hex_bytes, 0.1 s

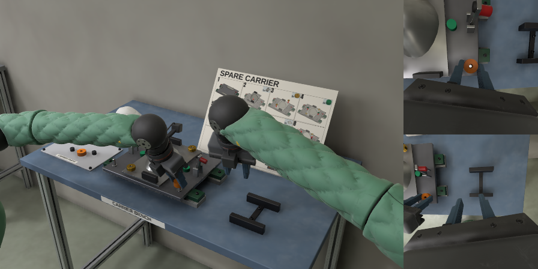R 83 552 821, 14 92 37, 94 0 -35, 37. L -73 648 921, 29 91 29, 70 0 -71, 31. Base. Camera 726, 0 48 88, 100 1 0

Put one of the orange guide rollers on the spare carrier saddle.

800800800800800800AA77ED7FA817800800800CD5800800800
